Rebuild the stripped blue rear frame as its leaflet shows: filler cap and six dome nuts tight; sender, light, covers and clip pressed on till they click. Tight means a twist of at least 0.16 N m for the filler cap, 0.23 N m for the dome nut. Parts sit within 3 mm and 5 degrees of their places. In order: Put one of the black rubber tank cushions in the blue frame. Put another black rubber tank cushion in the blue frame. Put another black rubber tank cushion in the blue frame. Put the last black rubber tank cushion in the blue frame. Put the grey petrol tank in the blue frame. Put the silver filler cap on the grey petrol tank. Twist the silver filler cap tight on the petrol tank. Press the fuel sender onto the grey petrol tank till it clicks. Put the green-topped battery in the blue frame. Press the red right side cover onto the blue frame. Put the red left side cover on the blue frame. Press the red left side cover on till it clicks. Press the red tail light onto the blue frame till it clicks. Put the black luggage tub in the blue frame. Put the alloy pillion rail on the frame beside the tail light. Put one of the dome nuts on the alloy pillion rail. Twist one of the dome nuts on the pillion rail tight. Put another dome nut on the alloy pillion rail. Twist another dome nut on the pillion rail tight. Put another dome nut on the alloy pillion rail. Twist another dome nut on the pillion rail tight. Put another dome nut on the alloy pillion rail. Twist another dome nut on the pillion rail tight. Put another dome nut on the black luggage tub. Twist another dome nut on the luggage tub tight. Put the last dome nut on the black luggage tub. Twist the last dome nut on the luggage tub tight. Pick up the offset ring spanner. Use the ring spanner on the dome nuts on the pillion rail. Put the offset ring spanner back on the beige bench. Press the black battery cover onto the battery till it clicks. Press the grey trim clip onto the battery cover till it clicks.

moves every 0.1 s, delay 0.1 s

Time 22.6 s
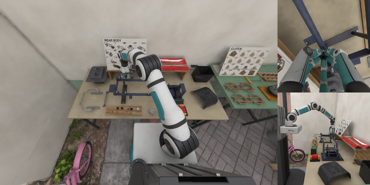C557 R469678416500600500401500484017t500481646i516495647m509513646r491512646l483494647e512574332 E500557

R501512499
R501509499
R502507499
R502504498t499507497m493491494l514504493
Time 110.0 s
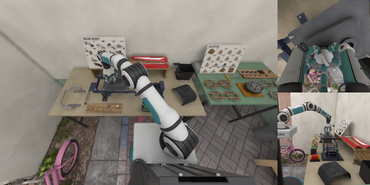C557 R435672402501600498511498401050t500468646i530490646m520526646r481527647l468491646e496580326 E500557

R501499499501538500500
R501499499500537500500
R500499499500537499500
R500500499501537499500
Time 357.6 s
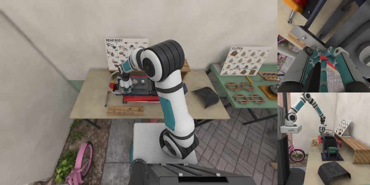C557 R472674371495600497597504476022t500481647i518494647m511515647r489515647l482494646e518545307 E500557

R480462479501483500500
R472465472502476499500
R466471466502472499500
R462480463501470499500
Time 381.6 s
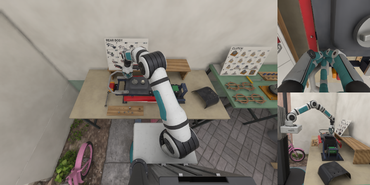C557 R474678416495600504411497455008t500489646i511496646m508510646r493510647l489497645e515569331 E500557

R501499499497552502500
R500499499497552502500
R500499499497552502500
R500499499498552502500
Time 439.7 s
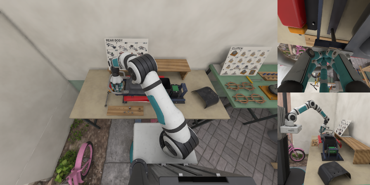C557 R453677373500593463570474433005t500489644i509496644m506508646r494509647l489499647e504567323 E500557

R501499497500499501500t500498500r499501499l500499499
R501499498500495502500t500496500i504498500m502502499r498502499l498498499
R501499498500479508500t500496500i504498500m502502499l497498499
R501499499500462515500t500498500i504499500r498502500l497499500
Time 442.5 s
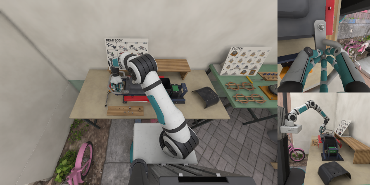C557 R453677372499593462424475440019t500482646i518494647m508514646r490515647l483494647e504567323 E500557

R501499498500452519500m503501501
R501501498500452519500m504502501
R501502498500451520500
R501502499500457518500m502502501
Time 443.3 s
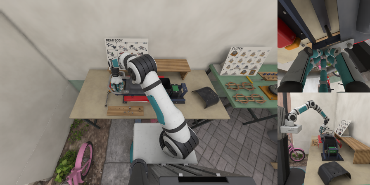C557 R453678372500593463524464410019t500483646i517495646m511515647r490513646l483494647e504568323 E500557

Rt500501501i498501501m498498500r502499501l503501500
Rt500504501i496501501m497496500r503497501l506502500
Rt500505500i495502500m497496500
Rt500506499i494502499m497495499r504495499l506502499
Rt500500499i498501499m497495499r504495499l506502499
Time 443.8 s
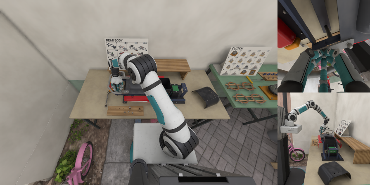C557 R453678372500593463524464410013t500485647i514495648m509512647r492511647l487496647e504568323 E500557

Rm497496500r504495499l502500499
Rt500505498i493502497m497496498r503496497l506502497
Rt500510496i487504493m494493494r506492493l511504493
Ri486504492m494492493r506491493l512505493
hold
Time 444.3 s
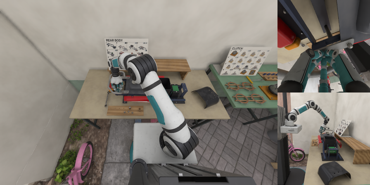C557 R453678372500593463524464410007t500487647i513496648m506509647r494508647l489497647e504568323 E500557

R502499498500506498500l511503493
R502500498500524491500
R502500498500540484500t500509495i485504491m495490493r507490492l513503492
R502500498500547481500t500510494i484504490m494489492r508489491l514503491
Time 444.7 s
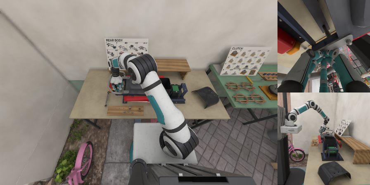C557 R453678372500593463491463407006t500488647i513496647m507509646r494508646l490497647e504567323 E500557

R502500498500549480500t500511494i482505489m492488491r508488491l515503490
R502500498499549480500
R502500498499549480500l516502491
R502501497499549480500r506489492
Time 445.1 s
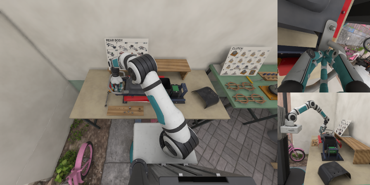C557 R453678372499593463431473433005t500488646i512497647m507509646r495508646l489497646e504567323 E500557

R502501497500549480500i484503491r506489493
R502501497499549480500
R502501497499549480500i484504490r506491494l517501490
R502501497499549480500m493490493l518501490
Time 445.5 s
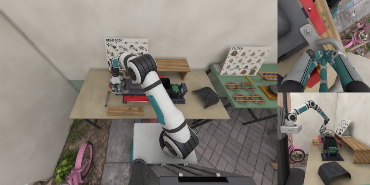C557 R453677373499593463400498497004t500488647i512496647m506508645r494506645l488497647e504567323 E500557

R502501496499549480500
R502501496499549480500
R502501496499549480500
R501501496499549480500i484506489m492493493r505490494
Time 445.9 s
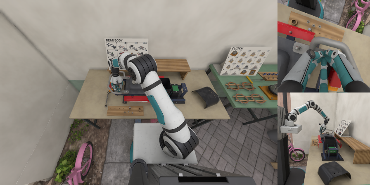C557 R453677372500593463426524563003t500489646i511495647m507506645r496507645l491497646e504567323 E500557

R501502496499549480500t500508495i488506492m494498497r503493496l512499493
R501504496499549480500t500505497i493504496m496500499r501496498l506499497
R501504496500549481500
R501504496500549480500t500504498i494504497r501495498l507500497
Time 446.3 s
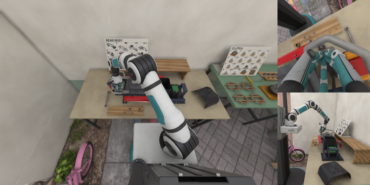C557 R453677373500593463494537593003t500489646i509496646m506506644r495508645l492496646e504568323 E500557

R501504496499549480500l508500496
R501505496499549480500i494503496l509500495
R501505496500549480500i494503496l509499495
R501504496500549480500
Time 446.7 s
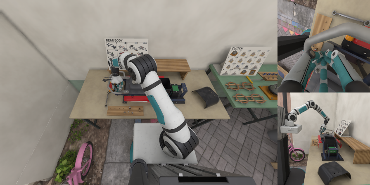C557 R453677373500593463565528571003t500489646i508496645m506507644r495507646l490497646e504568323 E500557

R501504496500549481500i495503497r504495496
R501505496500549481500
R501505496499549480500m498499499
R501505496499549480500m497496497r504494496l507502496
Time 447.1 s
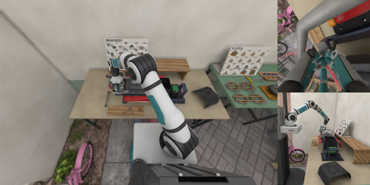C557 R453677373499593463600504509005t500489646i509496645m505508645r494508646l491497646e504567323 E500557

R501505496500549480500m497495497
R501504496500549480500
R501504496500542483500
R501504496499523491500
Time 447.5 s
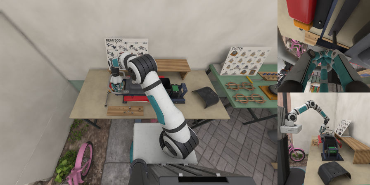C557 R453677373500593463579478443005t500489646i509496645m506508645r495509646l491498645e504567323 E500557

R501504496499507497500r503492496l506501497
Ri494502497
hold
Rt500502498i496501498m498498498r502495497l504501498
R501502496t500501500i499500500m499500500r500499500l501500500
R501501496t500499500i501500500m500501500r500501500l500499500
Rt500499500m500501500r500501500l499499500
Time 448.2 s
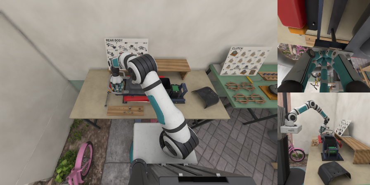C557 R453677372500593463570474433006t500489646i509496645m507508645r495510646l490498646e504567323 E500557

R501500497500499500500t500499500i502500500m501501500r499501500
R501499497t500498500m501501500r499501500l499499500
R501499497500492504500t500496500i505499501m502503500r498503500l496499500
R501499498500474511500t500496500i505500501
R502499498500458517500i505500500r499502499
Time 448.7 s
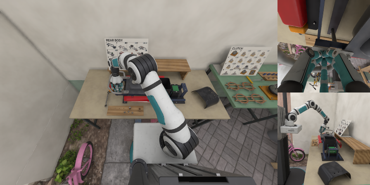C557 R453677372500593463573475437011t500486646i512495645m508510645r493512647l488497646e504567323 E500557

R501499499500452519500i504500500m500501500
R501499499500452519500
R501499499500452520500i500499500r499501500
R501499499500451520500m500501500r498501500l498499500
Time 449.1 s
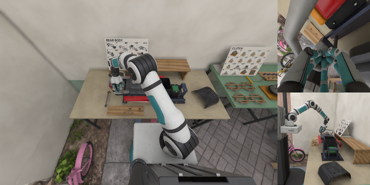C557 R453677372500593463600499496016t500483646i517495645m509512645r493514646l486496646e504567323 E500557

R501499499500451520500i498500500l496499501
R501499499500452519500
R501500499500452519500l496499501
R501499499500451520500i500500501r500500501
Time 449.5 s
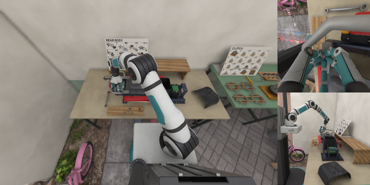C557 R453677372500593463575525562017t500483646i515495645m509513645r491514646l485495646e504567323 E500557

R501499499500451520500t500499500i501500501m501501501l499500500
R501499499500452520500
R501499499500452519500r499500500
R501499499500452519500i501500500
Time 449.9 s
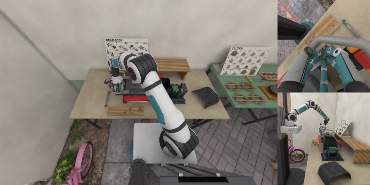C557 R453677372500593463507537592018t500482646i516495646m510513646r491515647l483495646e504567323 E500557

R501499499500452520500l500500501
R501499499500452520500m501501500
R501499499500451520500
R501499499500451519500
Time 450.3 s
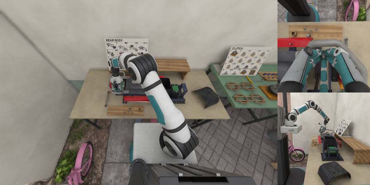C557 R453677372499593463429526565019t500482646i516495646m510514646r490515647l483495647e504567323 E500557

R501499498500452519500i501498501
R501499498500452520500i503497502
R502499498500451520500
R502499498501451520500i504497502
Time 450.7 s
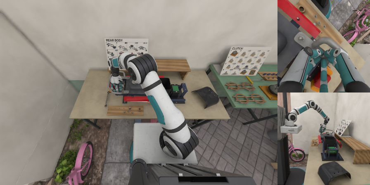C557 R453677372499593462400500501020t500482646i515495646m511514646r490515647l483495647e504567323 E500557

R501499498501452520500
R501499499500452519500i501500500
R501499499500452519500i499501500
R501499498500451519500m503501502
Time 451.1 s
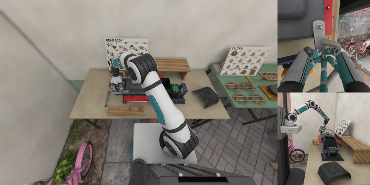C557 R453677372500593462428474436018t500482646i518493647m508513645r490515647l483495647e504567323 E500557

R501499497500451520500m504502502
R501501498500451520500m504503503
R502502499500452520500m504503502
R501502499501463515500m502502501
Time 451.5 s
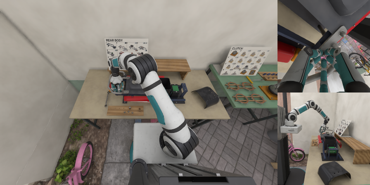C557 R453677372500593462488462408019t500482646i517494647m510514646r490515647l483495647e504567323 E500557

R501500499501481508500m500500499
Rm499499499
hold
Rm499500500r500503501
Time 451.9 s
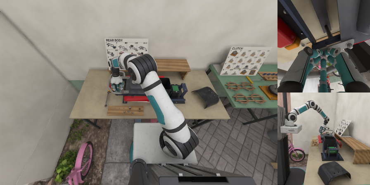C557 R453678372500593463525464410019t500482646i517494647m512515647r490512646l483495647e504567323 E500557

Rt500502501i496502500m497498500r502499501l504501500
Rt500504501i494502500m497496500r503498501l506501500
Rt500505500m497496500r503497500
Rt500501500i494502499m497495500r504496500l506502499
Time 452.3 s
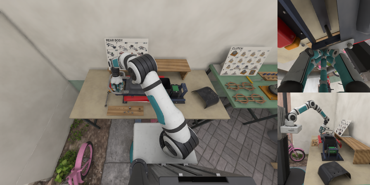C557 R453678372500593463524464410014t500485647i514495648m509512647r491512647l486496647e504567323 E500557

Ri499500499m497496500r503496500l506502500
Rm496495499r503495499l501501499
Rm495494500r505494501
Rt500504498i493502497m497496497r503495498l507502496
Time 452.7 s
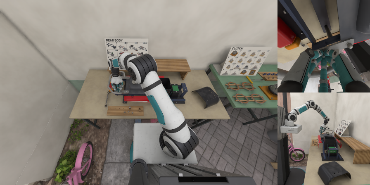C557 R453677372500593463524464410009t500484647i514495648m507509648r494508648l488496648e504567323 E500557

R501500499t500508496i487504494m494492494r506492493l513504494
Rt500512493i483506490m492488489r509488487l518505490
R501500499500511495500t500511494r509488489l516504491
R501501499500531487500t500511494i482504489m491487489r509487489l517504490
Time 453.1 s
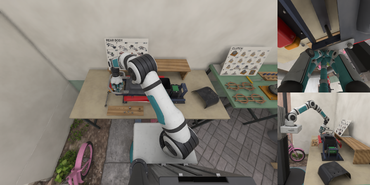C557 R453678372500593463523464410006t500486646i513497647m506508647r495507647l490498647e504567323 E500557

R502501499500545482500m491487490r508487490l517503490
R502501499500549481500l517502490
R502501499500549480500
R502501498500549480500r506486491l517500491
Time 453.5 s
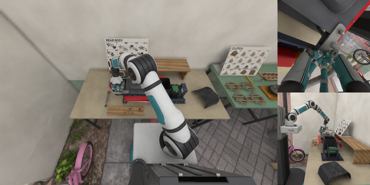C557 R453678372499593463456466417006t500486646i512496647m507508647r496508646l490499647e504567323 E500557

R503501498500549480500
R503501498499549480500m489488490l516498492
R503501498499549480500
R503501497499549480500i483506489r504487492l517496491
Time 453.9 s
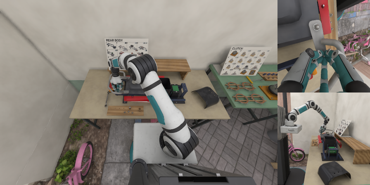C557 R453678372499593463406487469005t500486646i512496647m507507647r497507646l490500647e504568323 E500557

R503501497499549480500
R503501496499549480500t500511494m489489491r503488493l518496490
R503502496499549480500t500509495i484505490m491490492r503490494l517498491
R503502495499548480500t500505497i490503494m495496496r499495498l510498495
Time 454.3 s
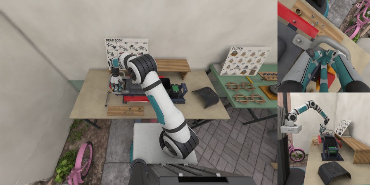C557 R453677373499593463409514539002t500488646i511497647m505506646r496506645l490497647e504567323 E500557

R503502495499548480500
R502502495499549480500m496497497l511500494
R502502495499549480500t500504498r502495498
R501503495499549480500i491501495r503494497l510503494
